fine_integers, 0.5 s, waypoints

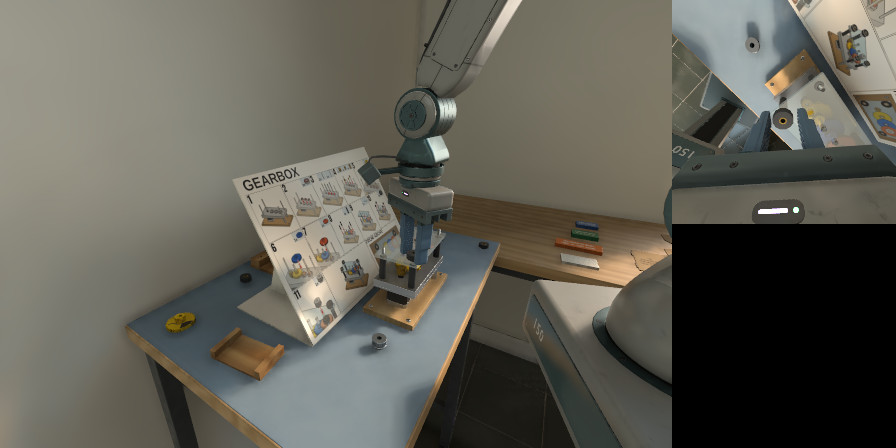R 339 -178 986, 0 0 -100, 58 -82 0, 33. Base. Camera 345 320 1231, 24 -90 -37, -97 -25 -1
33863,-17783,98620,-29908,-9507,35,3276,0,0,0

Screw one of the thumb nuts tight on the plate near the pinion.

33908,-17796,98661,-20570,-23647,-7,0,0,0,-1
